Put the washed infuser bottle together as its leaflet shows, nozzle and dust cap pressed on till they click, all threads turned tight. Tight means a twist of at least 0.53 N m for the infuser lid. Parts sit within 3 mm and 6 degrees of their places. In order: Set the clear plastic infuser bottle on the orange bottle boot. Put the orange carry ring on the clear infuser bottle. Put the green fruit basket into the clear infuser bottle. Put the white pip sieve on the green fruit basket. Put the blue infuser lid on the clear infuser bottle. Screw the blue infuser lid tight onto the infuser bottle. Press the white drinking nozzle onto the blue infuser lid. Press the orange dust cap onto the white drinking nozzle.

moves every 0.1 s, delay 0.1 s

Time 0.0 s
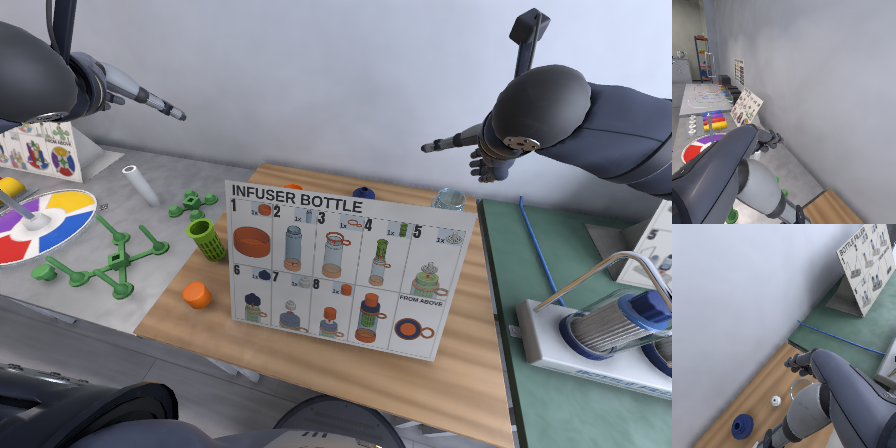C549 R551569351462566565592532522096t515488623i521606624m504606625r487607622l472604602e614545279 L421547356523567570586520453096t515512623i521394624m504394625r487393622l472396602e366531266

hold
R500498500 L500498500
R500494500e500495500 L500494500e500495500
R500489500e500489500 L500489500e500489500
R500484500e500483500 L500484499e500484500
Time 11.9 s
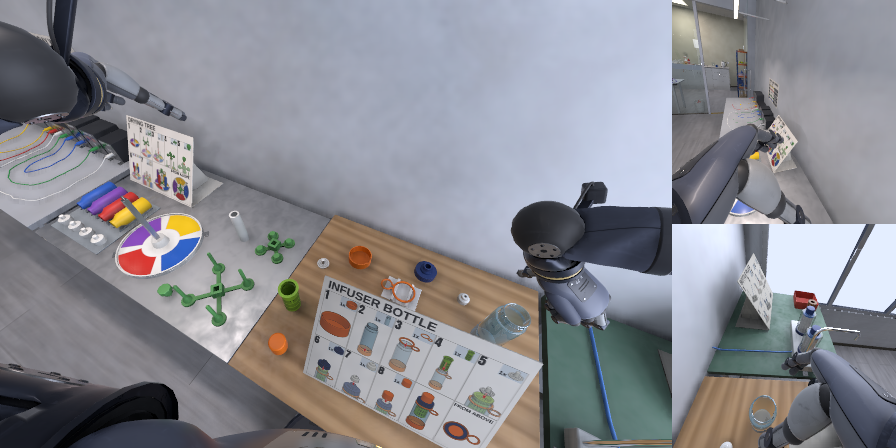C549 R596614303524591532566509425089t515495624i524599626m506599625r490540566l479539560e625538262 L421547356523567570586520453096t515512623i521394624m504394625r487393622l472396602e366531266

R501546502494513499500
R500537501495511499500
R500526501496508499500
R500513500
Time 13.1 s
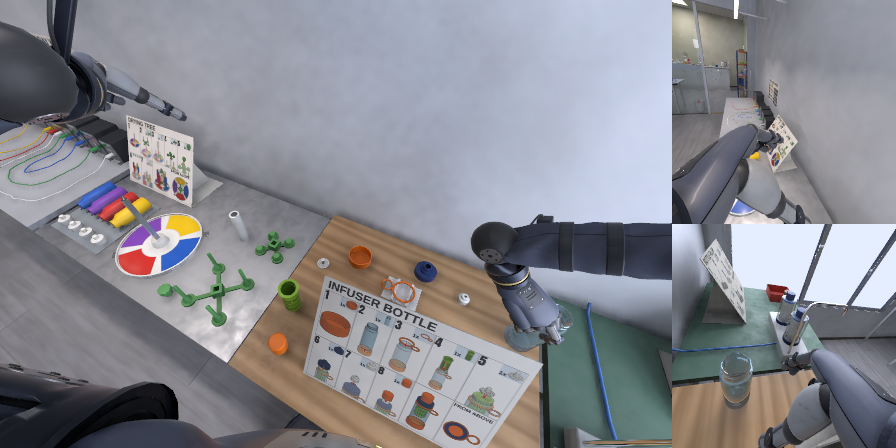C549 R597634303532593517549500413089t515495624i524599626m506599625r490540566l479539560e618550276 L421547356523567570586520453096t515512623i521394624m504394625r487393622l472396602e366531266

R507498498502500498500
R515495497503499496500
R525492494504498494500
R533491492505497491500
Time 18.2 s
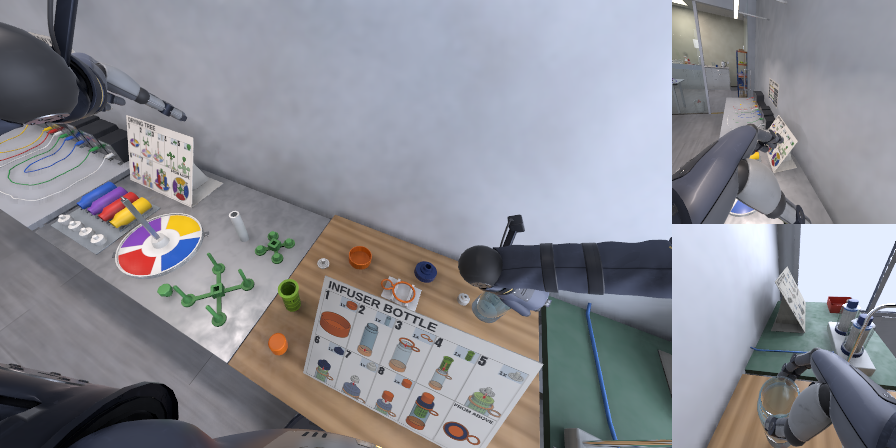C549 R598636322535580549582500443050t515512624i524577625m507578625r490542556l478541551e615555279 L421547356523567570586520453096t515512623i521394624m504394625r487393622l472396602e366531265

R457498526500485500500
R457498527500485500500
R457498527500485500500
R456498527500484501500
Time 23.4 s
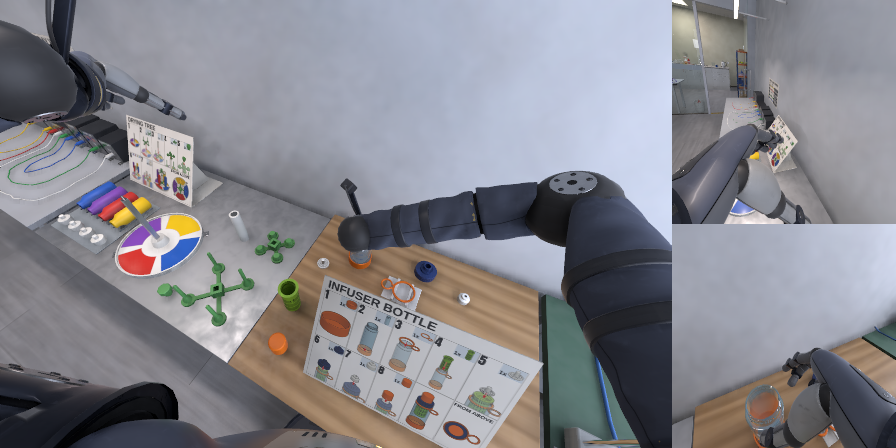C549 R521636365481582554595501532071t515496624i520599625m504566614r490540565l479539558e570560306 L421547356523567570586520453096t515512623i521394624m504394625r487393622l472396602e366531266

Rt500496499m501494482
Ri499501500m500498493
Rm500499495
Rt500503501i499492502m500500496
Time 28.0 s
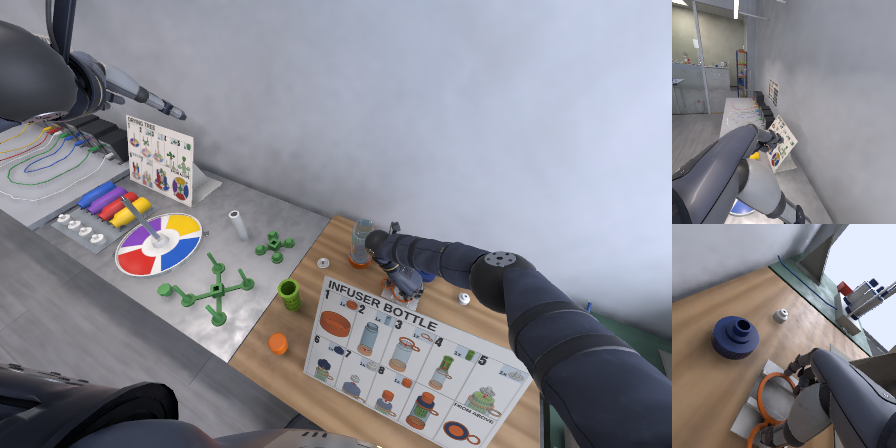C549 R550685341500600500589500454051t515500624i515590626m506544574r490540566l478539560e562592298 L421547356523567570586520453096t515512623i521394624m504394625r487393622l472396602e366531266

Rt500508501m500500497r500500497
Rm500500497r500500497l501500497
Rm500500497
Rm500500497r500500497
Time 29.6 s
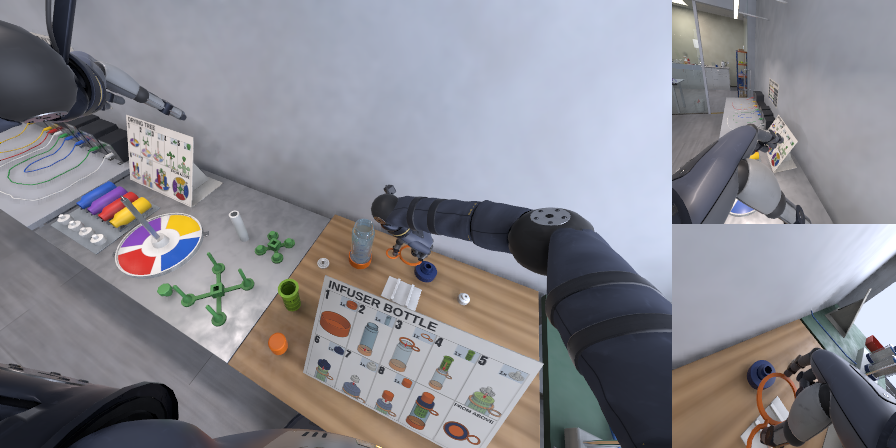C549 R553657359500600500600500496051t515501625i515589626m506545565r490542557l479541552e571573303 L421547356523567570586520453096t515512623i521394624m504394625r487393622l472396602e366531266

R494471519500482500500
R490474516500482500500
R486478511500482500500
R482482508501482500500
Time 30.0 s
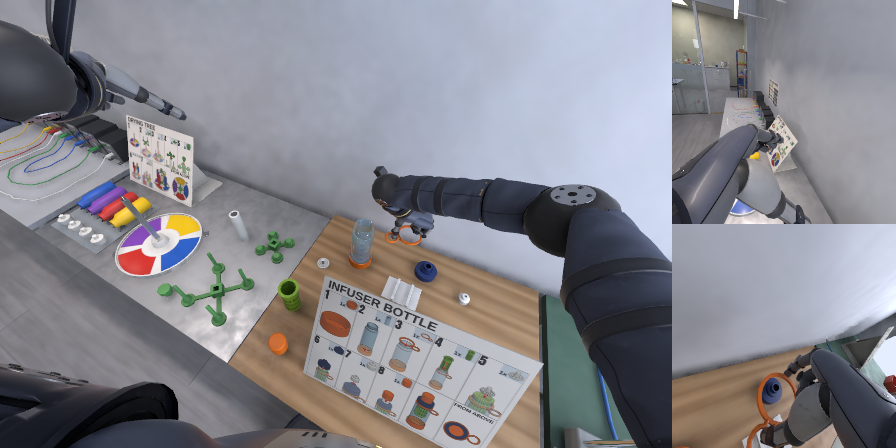C549 R550644367500600500597500523051t515501625i515589626m506545565r490542557l479541552e572564305 L421547356523567570586520453096t515512623i521394624m504394625r487393622l472396602e366531266

R476486506501483500500
R470488505500483500500
R465492504500482500500
R463495505500482500500
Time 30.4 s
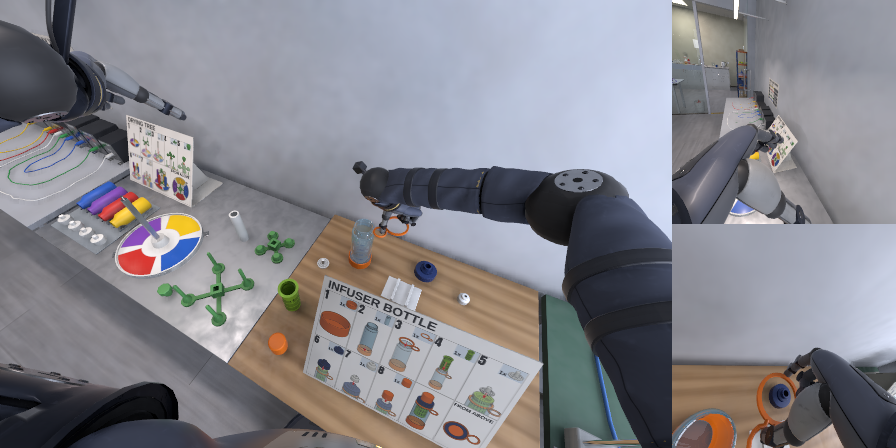C549 R538638370500600500587500549051t515501625i515589626m506545565r490542557l479541552e570559306 L421547356523567570586520453096t515512623i521394624m504394625r487393622l472396602e366531266

R461499505500483500500
R461503504500484501500e482506502
R468504503500487501500e489513500
R478503502501490500500e493514500
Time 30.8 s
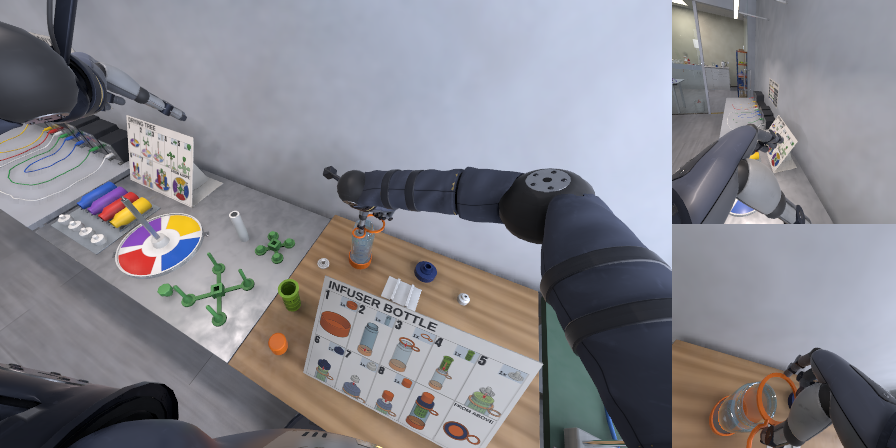C549 R522639372500600500572500569051t515501625i515589626m506545565r490542557l479541552e563560307 L421547356523567570586520453096t515512623i521394624m504394625r487393622l472396602e366532266

R489502501e498510499
Re499503500
R501500500500500501500
hold
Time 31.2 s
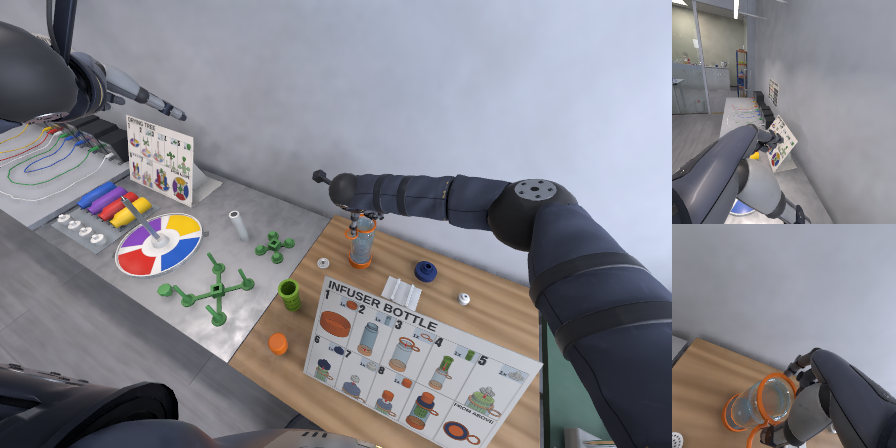C549 R517639372500600500567499574051t515501625i515589626m506545565r490542557l479541552e560564307 L421547356523567570586520453096t515512623i521394624m504394625r487393622l472396602e366531266

R501500500t499508500i501494500
R501505501
R502510502500500499500e498512499
R501511501e499515498
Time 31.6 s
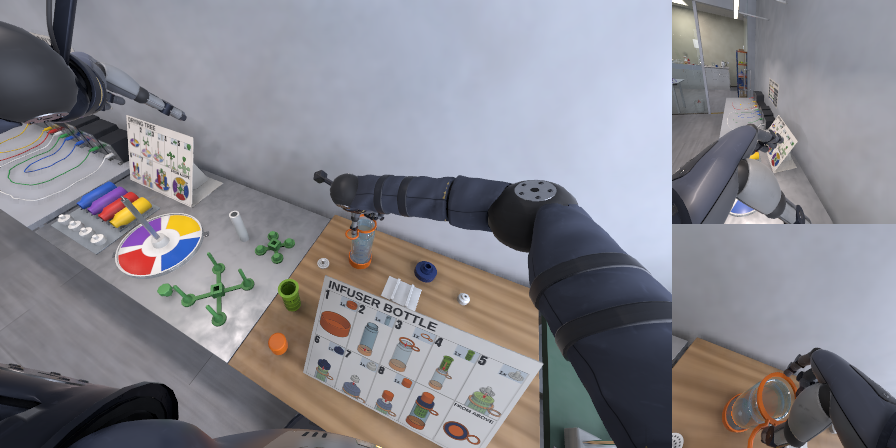C549 R517641373500600500567500574051t514501624i515589626m506545565r490542557l479541552e561564307 L421547356523567570586520453096t515512623i521394624m504394625r487393622l472396602e366531266

R501511500e500513498
R501511500e498512499
R500511500e500513497
R500511499e499513498
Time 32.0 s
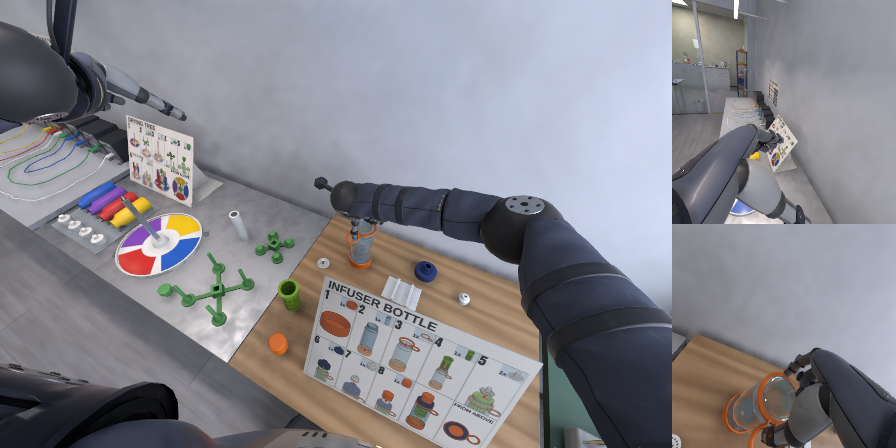C549 R518646373501600500567499574051t514501624i515589625m506545565r490542557l479541552e560570306 L421547356523567570586520453096t515512623i521394624m504394625r487393622l472396602e366531266

R501510500e499511498
R500506500t501507501i500493500
hold
hold
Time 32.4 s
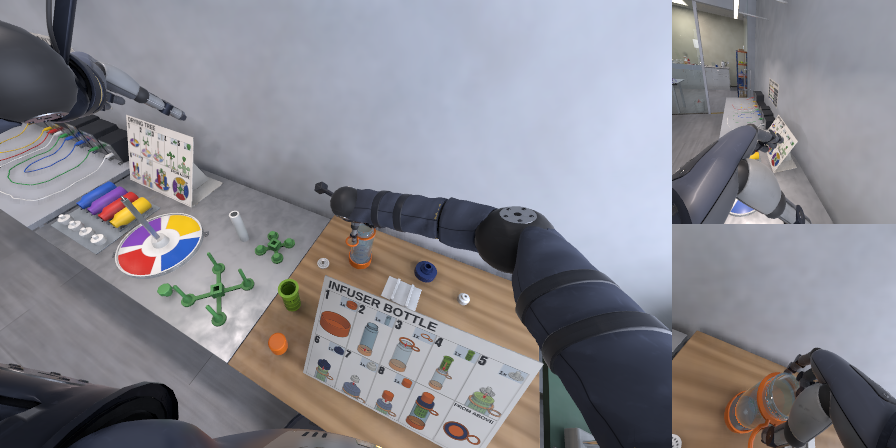C549 R518649373501600500567499574051t515501624i515589625m506545565r490542557l479541552e560574305 L421547356523567570586520453096t515512623i521394624m504394625r487393622l472396602e366531266

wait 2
Lm500501500
Li498500500m500515500r500508501l500501501
Li496500500m500547485r500538496l502520507
Li495500500m501555465r502563471l505552498
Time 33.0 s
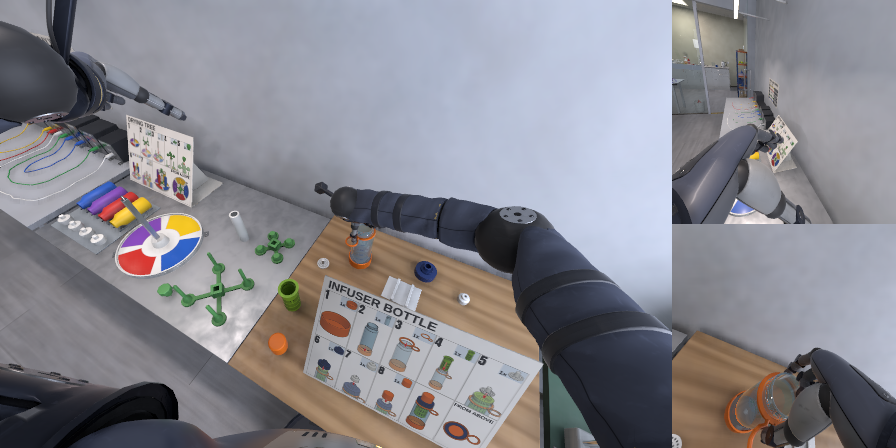C549 R518649373501600500567499574051t515501625i515589625m506545565r490542557l479541552e560574305 L421547356523567570586520453096t515512623i521394624m504398625r487395622l472396602e366531266

Lm502542453r502554450l507562471
Li498500500m502517464r502526452l505541452
Lr501505473l502514462
Ll500500482
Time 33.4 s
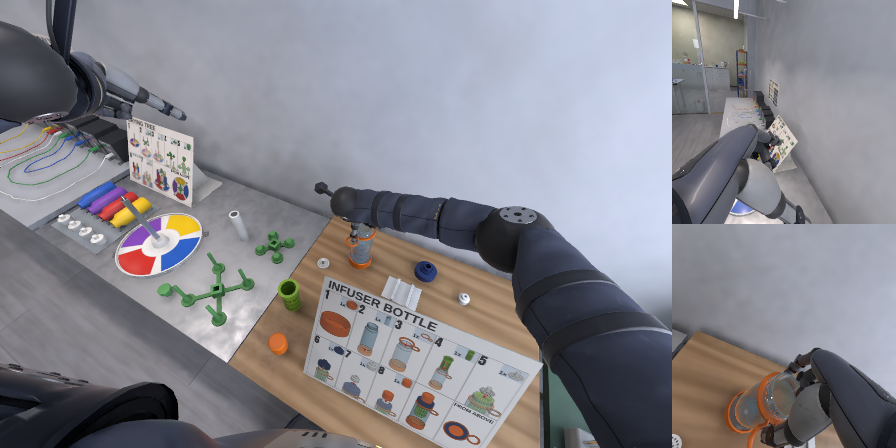C549 R518649373501600500567499574051t515501625i515589625m506545565r490542557l479541552e560574305 L421547356523567570586520453072t515512623i516396624m506455580r489460576l479462578e366531266

hold
Rt501504500i500497500 L501504499500502500500t500492501i500508501r500499498
R500500500499499500500t500499500i500499500e502505498 L503510498499506501500t500495501i500504501l501499499
Rt500498500i500501500e502505498 L506521496498510501500t500479504i500521504m500500497r500500497l501499498
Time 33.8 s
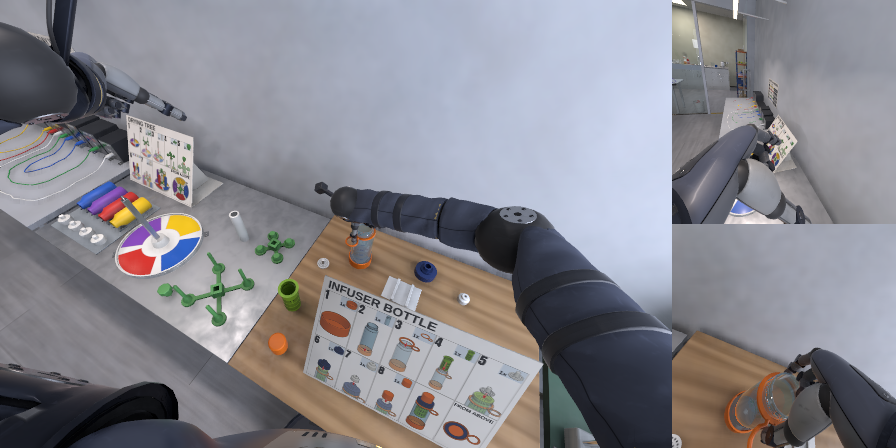C549 R518649373501600500567499574051t515501625i515589625m506545565r490542557l479541552e560574305 L421547356524567570585520452069t515510624i515397624m506456574r490460567l478462560e365533266

R500500500500500500500t500497500i500503500 L510534494497514501500t500496501i500505501m500501500r500500499l500500499
R500494500501501500500t500497500i500504500e503504499 L513542493497517502500t500483501i500518501m500501498r500500499l500500499e500597509
R500484500t500497500i500505500e506501499 L514544493497518502500t501472499i501527498m500500497r500500497l500500497e509597502
R504474499501500501500t500499500i500505500m500499505r500500502l500500502e514492500 L514544493497518502500t500505499i500495499m500500501r500500501l500500501e514580489
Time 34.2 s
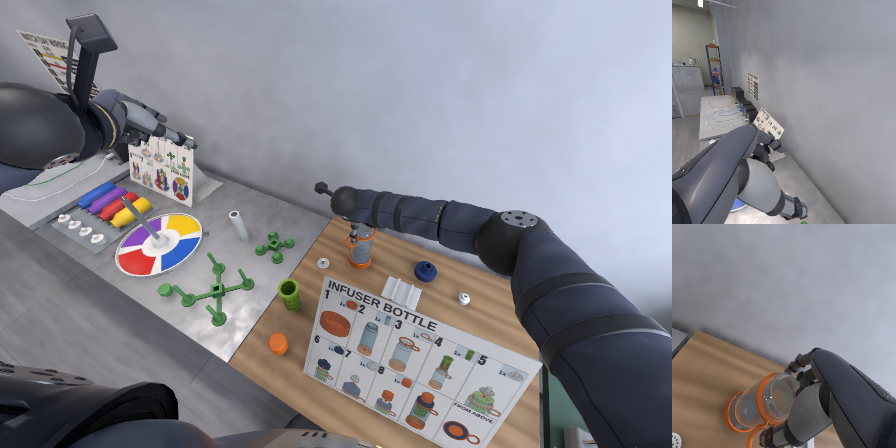C549 R518648373500600500567500574056t515498624i515592625m506545565r490542557l479541552e561576304 L426561353536571561573520435048t515497626i515411627m506457573r490460565l479461559e363562268

R511467497502498504500t500501500i500503500m500500506r501497504l500499503 L515543492497518502500t500515498i500483498e515560480
R519469495504497507500t500501500m500500506r500499506 L515542491497518502500i499478498m500500503r500500502l500500502e513545474
R526477494507496511500m500500505 L515542491497518502500r500500501e511533472
R532482493509494513500r500501503l500500502 L514543493497518502500e508523473
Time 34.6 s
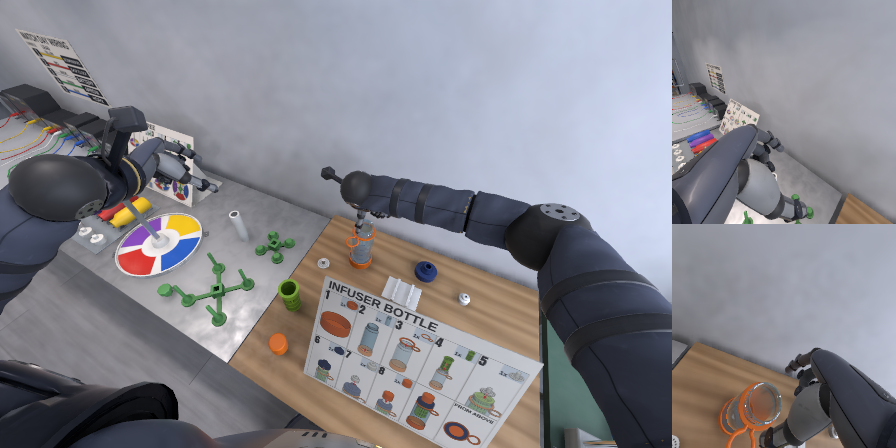C549 R522636372495600504565500576059t515497625i515597625m506544570r490540561l478540555e572571304 L433581349548575546552518416053t515500625i515406626m506457574r490460566l478461559e369591260

R536484492509494514500r500500502 L514544494497518502500
R537485492508494514500m500500501r500500502 L515544493496519502500
R535488492509494514500l500500502 L514543493496519502500
R532491493509494514500r500500501 L514543493497518502500
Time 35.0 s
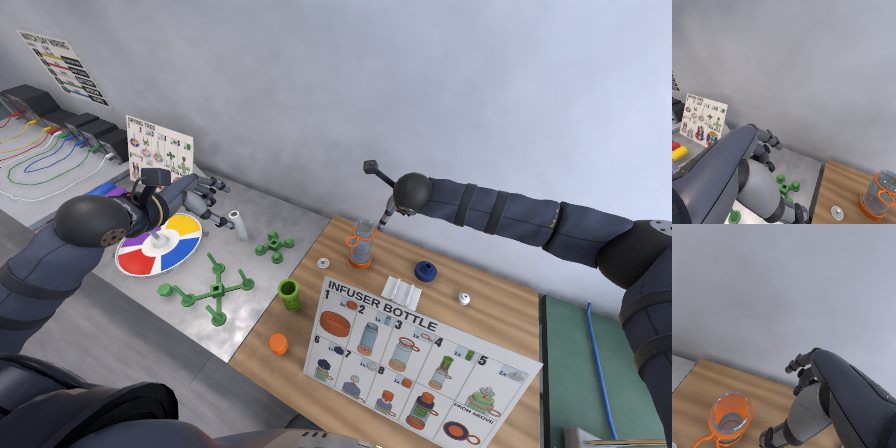C549 R536628369474595516558502581058t515497625i515597625m506544574r490540565l478540557e598570293 L439600345556578527526514404057t515502624i515404625m506457574r490460566l478461559e372598250

R531494493509494514500 L514544493497518502500
R532495494509494514500e535509459 L514544494497518502500
R533497493509494513500l501499501e530509459 L514543494497518502500
R531498493508495511500 L515544493497518502500
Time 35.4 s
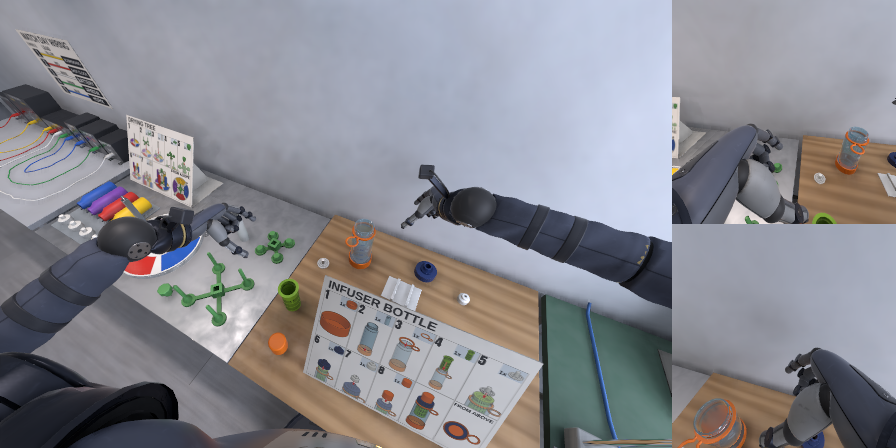C549 R549624366453585525550502587058t515497625i515597625m506544574r490540566l478540558e616572276 L446620342559581507498510401057t515502624i515404625m506457574r490460566l478461559e370595249

R525498495506496509500 L516547493496518503500
R516499497504497506500 L516546493497518502500
R506500499502499503500 L514543494497518502500
L512536495497516502500
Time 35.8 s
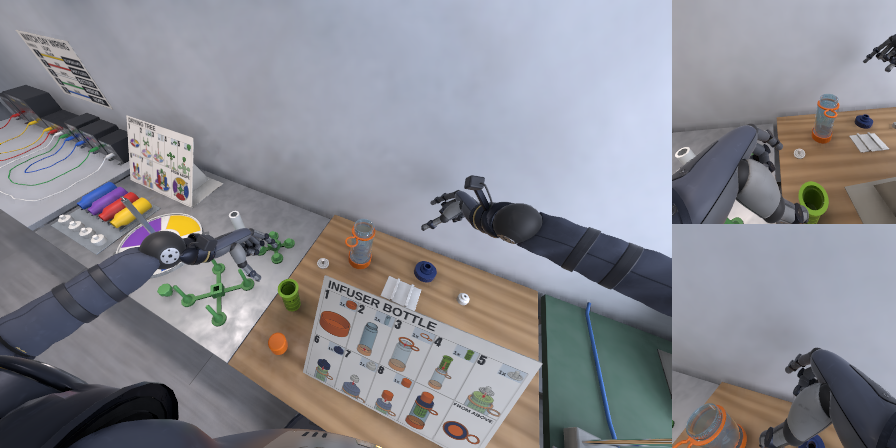C549 R560623364441575529544500590058t515497625i515597625m506544574r490540566l479539559e624573264 L453640338555582487470504405057t515502624i515404625m506457574r490460566l478461559e371595257

R499500500 L509525497498513502500
R500500500 L505515498499508501500
L502506499
hold
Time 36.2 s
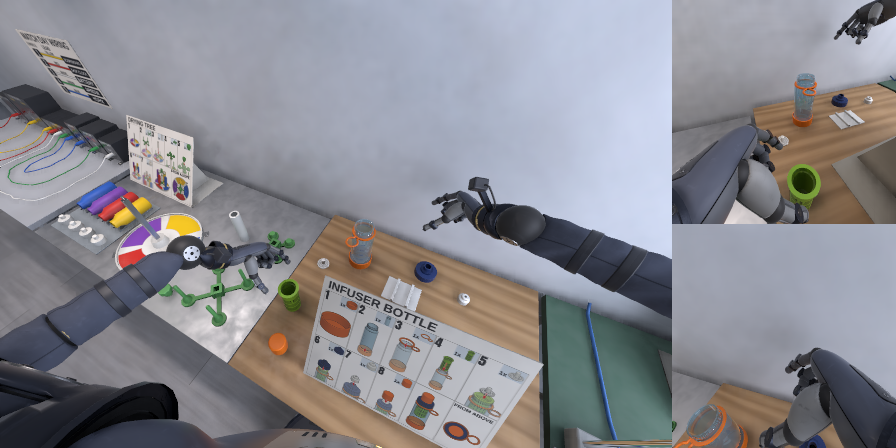C549 R560623364440574530544500590058t515497625i515597625m506544574r490540566l479539559e624574263 L457653336549583473452500412057t515502624i515404625m506457574r490460566l478461559e376602262

hold
hold
hold
L504506498t500496500i500506500
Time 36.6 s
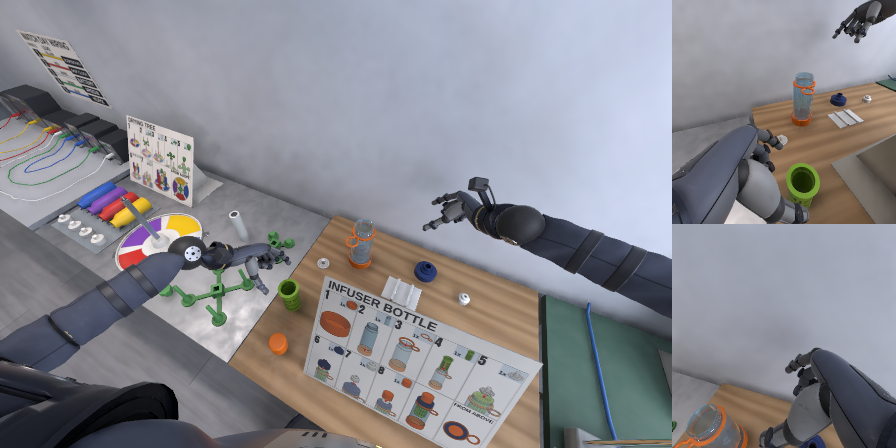C549 R560623364440574530544500590058t515497625i515597625m506544574r490540566l479539559e624574263 L457653336549583473452500412057t515502624i515404625m506457574r490460566l478461559e376602263

L508513496t500495500
L510517495t500495500i500506500
L510517494t500495500i500506500
L509516494t500495500i500507500
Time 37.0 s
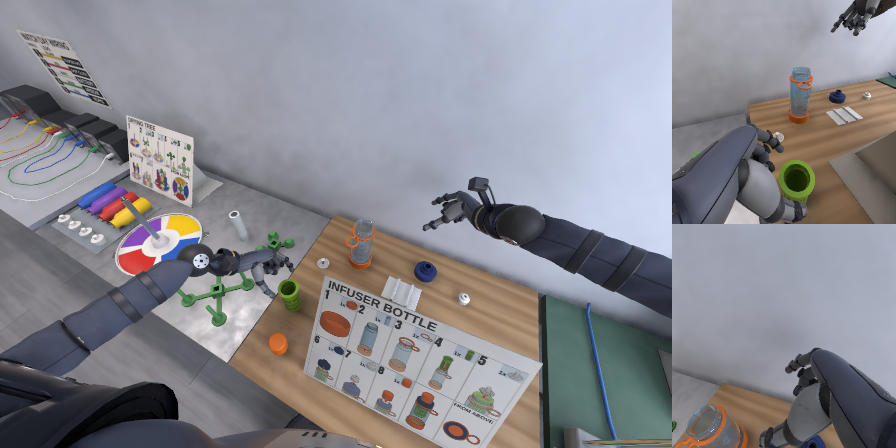C549 R560623364440574530544500590058t515497625i515597625m506544574r490540566l479539559e624574263 L460659334549583473452500412048t515497624i515411625m506457574r490460566l478461559e379605262

L507514495t500495500i500506500
L504508498t500496500i500506500
Lt500496500i500506500
Lt500496500i500505500
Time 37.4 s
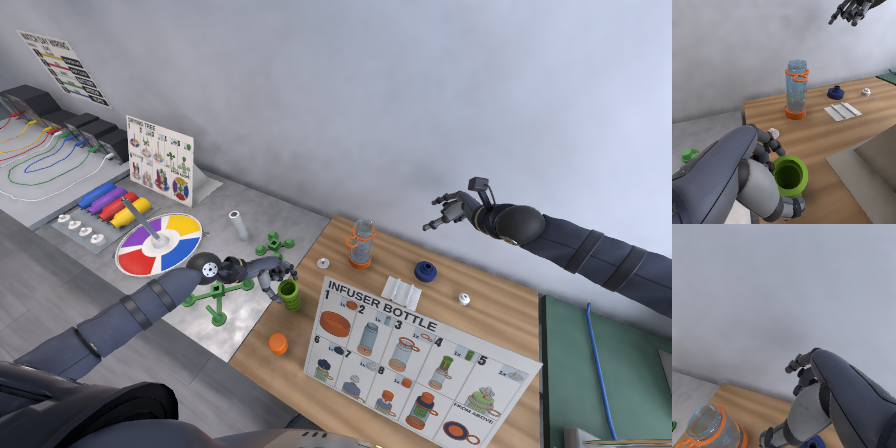C549 R560623364440574530544500590058t515497625i515597625m506544574r490540566l479539559e624574263 L463663333549583473452500412039t515491624i515419625m506457574r490460566l478461559e381609261

Lt500496500i500505500
Lt500497500i501503500m500500499r500500499
Lt500497500i501504500m500500497r500500498l501500498
Lt500495500i500505500r500500497
Lm500500497r500500497l501500497
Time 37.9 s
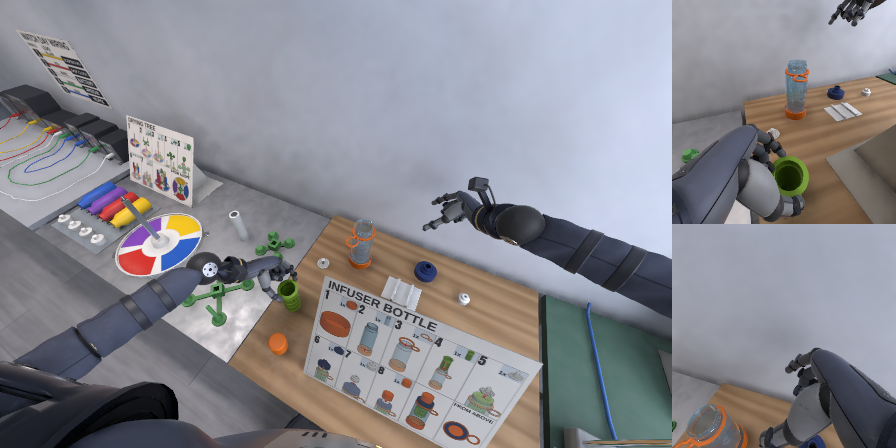C549 R560623364440574530544500590058t515497625i515597625m506544574r490540566l479539559e624574263 L463663332549583473452500412037t515490624i515421625m506456572r490460565l479461558e381609261

Lm500500497
hold
Lm500500498r500499498l500499499
L501498500
L502489501
L504478503500498500500
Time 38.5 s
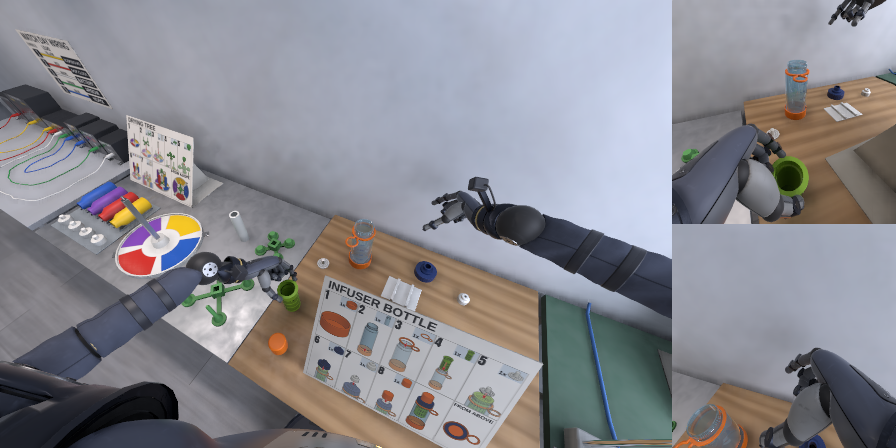C549 R560623364440574530544500590058t515497625i515597625m506544574r490540566l479539559e624574263 L463663332549583473452500412036t515490625i514421625m506456568r490460561l479460555e381609261

L510468508500493500500
L518461512500490500500
L522458515500487500500
L525459517500486500500e519517514
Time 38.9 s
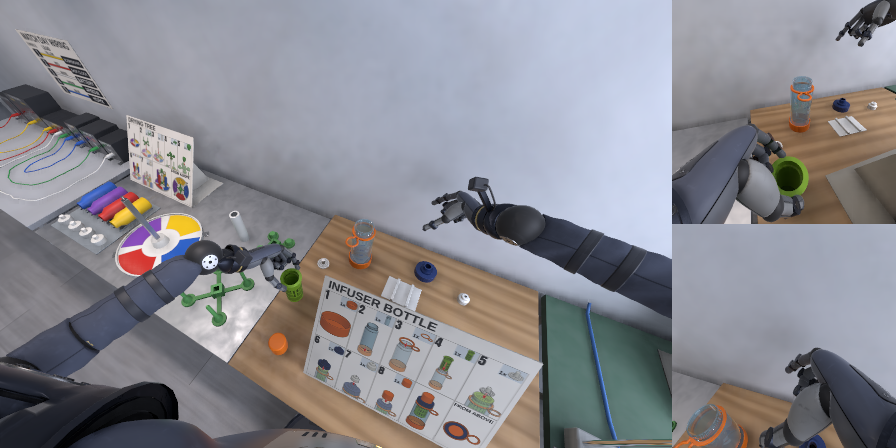C549 R560623364440574530544500590058t515497625i515597625m506544574r490540566l479539559e624574263 L467650336551583478460500408036t515490625i514421625m506456568r490459561l479460555e381607264

L527461519500486500500e527522519
L528463521500486500500
L530466522500486500500
L533468523500487500500
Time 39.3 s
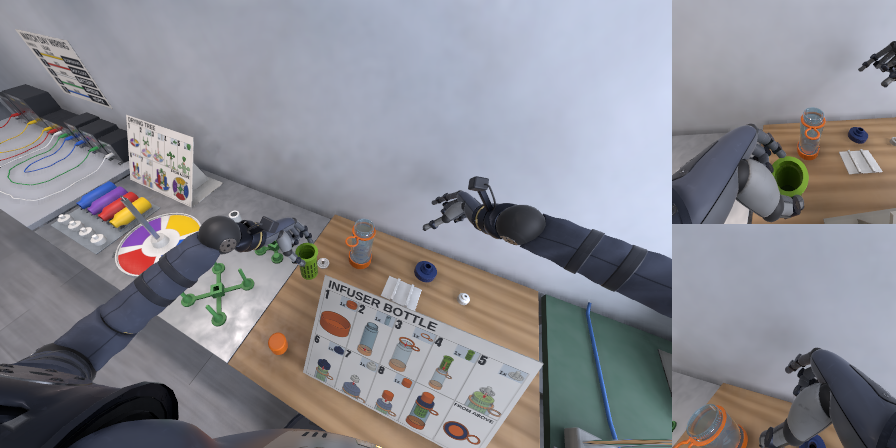C549 R560623364440574530544500590058t515497625i515597625m506544574r490540566l479539559e624574263 L479632345555583489480500402036t515490625i514421625m506456568r490459561l479460555e391615272

L534470524500488500500
L535473525500487500500
L536476525500486500500
L537481526500486500500
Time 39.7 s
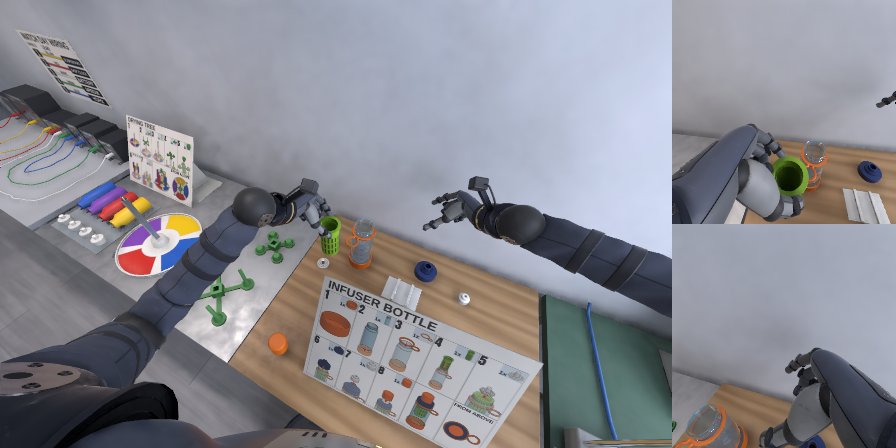C549 R560623364440574530544500590058t515497625i515597625m506544574r490540566l479539559e624574263 L494619356556583500500500400036t515490625i514421625m506456568r490459561l479460555e411620288

L539487527500487500500
L538493527501488500500
L531498522501489500500
L523502515500492500500e522491512
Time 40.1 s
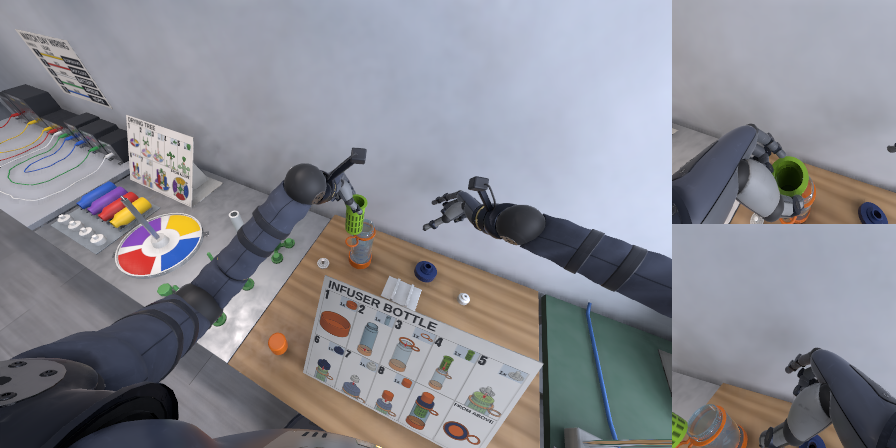C549 R560623364440574530544500590058t515497625i515597625m506544574r490540566l479539559e624574263 L511613368555583511520500402036t515490625i514421625m506456568r490459561l479460555e433618300

L511502508500496500500e507492508
hold
L499500500
hold
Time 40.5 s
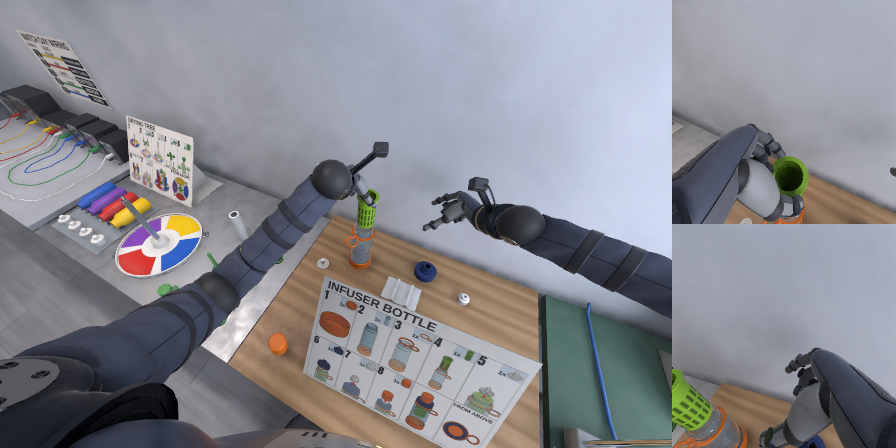C549 R560623364440574530544500590058t515497625i515597625m506544574r490540566l479539559e624574263 L517614373554583515528500404036t515490625i514421625m506456568r490459561l479460555e439616303

L500501500
L500505500500500501500
L499510501499500502500
L499511501
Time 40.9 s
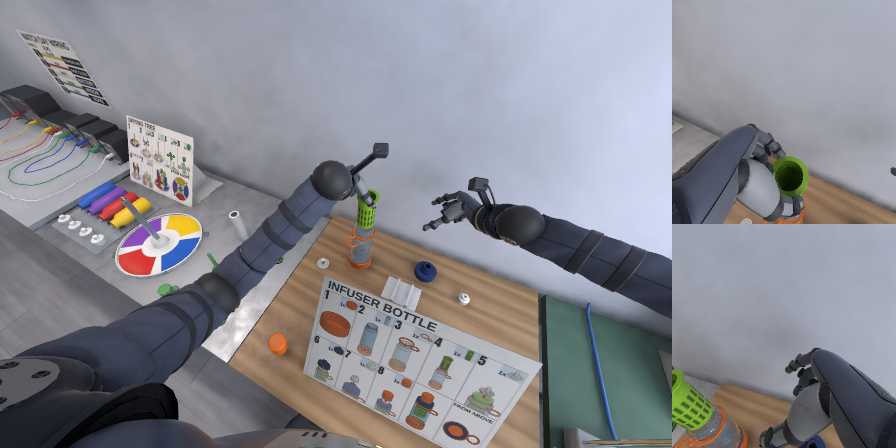C549 R560623364440574530544500590058t515497625i515597625m506544574r490540566l479539559e624574263 L517615373553583515528500404036t515490625i514421625m506456568r490459561l479460555e439616303

L500511500499500501500
L500514499
L500518499
L499525500
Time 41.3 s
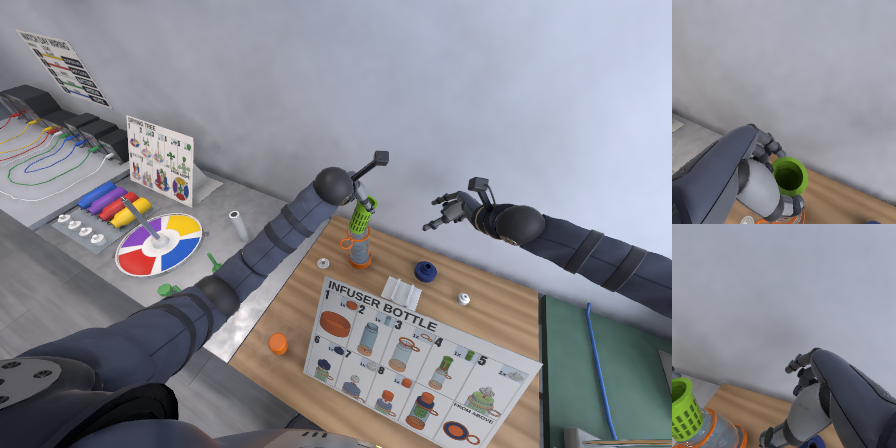C549 R560623364440574530544500590058t515497625i515597625m506544574r490540566l479539559e624574263 L517620373552584514527499404036t515490625i514421625m506456568r490459561l479460555e439617301

L500531501
L500534500t500495500i501504500r500499500e494509489
L500532499i501504500e494508490
L500522500t500496500i500505500m500500506r500501505l500501504
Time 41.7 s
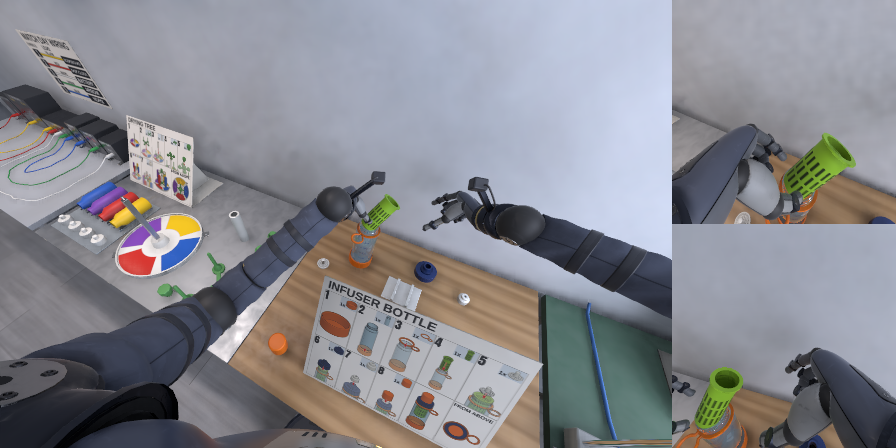C549 R560623364440574530544500590058t515497625i515597625m506544574r490540566l479539559e624574263 L517633373552585514527499404029t515485624i515426625m506456568r490459561l479460555e437621297

Lt499500500i499500500
L500502500t500495499i500504499m500500503r500500503l500501502
Lm500500498r500499498l500500499
Lm500500497r500500497l501500498
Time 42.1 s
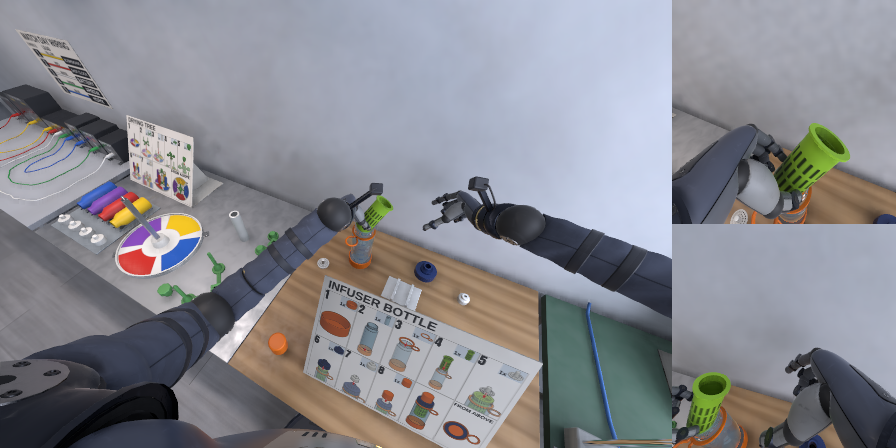C549 R560623364440574530544500590058t515497625i515597625m506544574r490540566l479539559e624574263 L517638373552584514528499404026t515483624i515428625m506457573r490460565l478461559e437622295

R498499502499500501500t500504500i500495500 L500500500m500500497r500500497l501499498
R494494506497499503500t500507501i500491501 Lm500500498l500499498
R488489511495497506500t500500499i500499500 Lm500500498r500499498
R480482519492496509500t500506501i500493501
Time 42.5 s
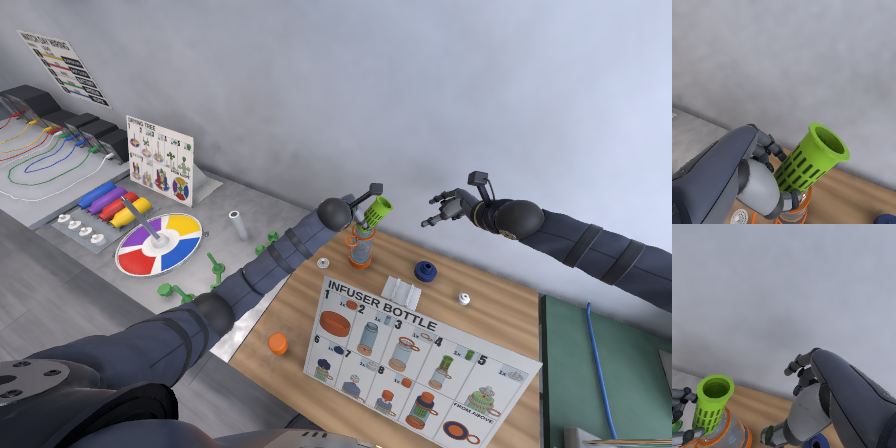C549 R558621366437573527543504590051t515502625i515591626m506544574r490540566l479539559e623573265 L517638373552584514528499404025t515483624i515428625m506457570r490459562l479460556e437622295

R474480523489496512500t500518500i501481500m500500497r500500497l500500498
R472486522488495512500t500502500i500499500m500500501r500499500l501500500
R475495517489495512500t500495499i500508499m500500501r500500501l500500501
R481506510492496510500t500489499
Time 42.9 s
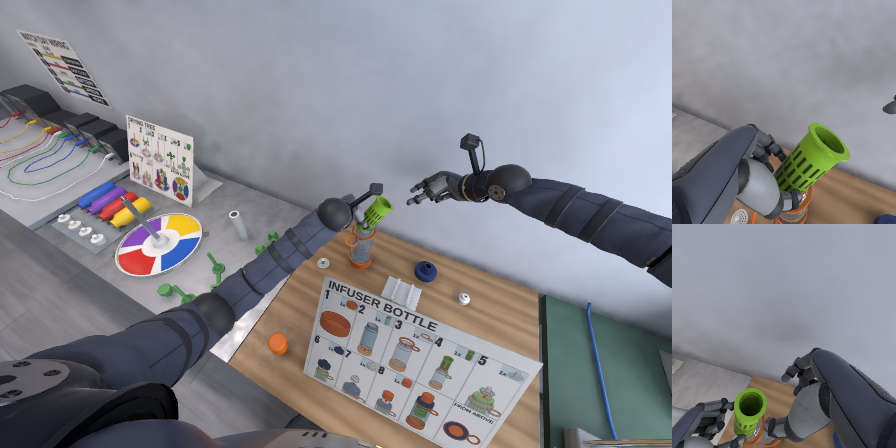C549 R546614374424564511534525591039t515510625i515583626m506544573r490540565l479539559e617567276 L517638373552584514528499404025t515483624i515428625m506457569r490459561l478460556e437622295

R487512504494498507500
R494509500497499504500
hold
R500500500
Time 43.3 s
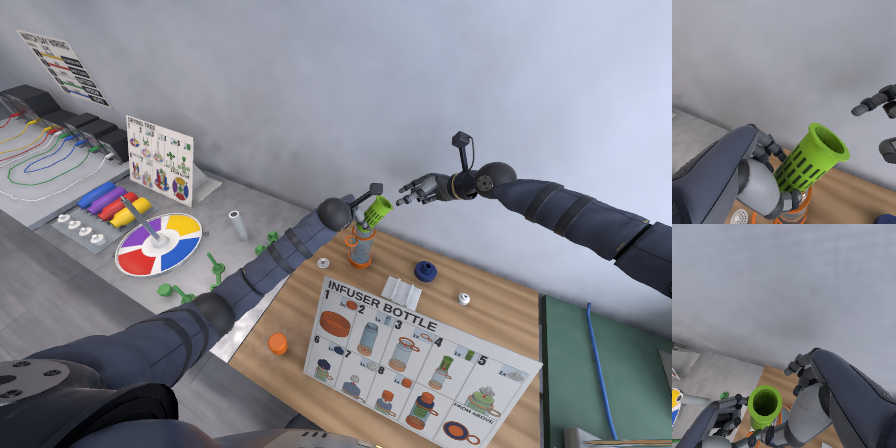C549 R541618376418557504528535589052t515501624i515592625m506544574r490540566l478539560e611571281 L517638373552584514528499404025t515483624i515428625m506457569r490459561l478460556e437622295

hold
R498501500t500502500i500499500
R493505500t500511501i500490501m500500499r500500499l501500499
R488508501t500502500i500499500m500499500r500500499l501500500
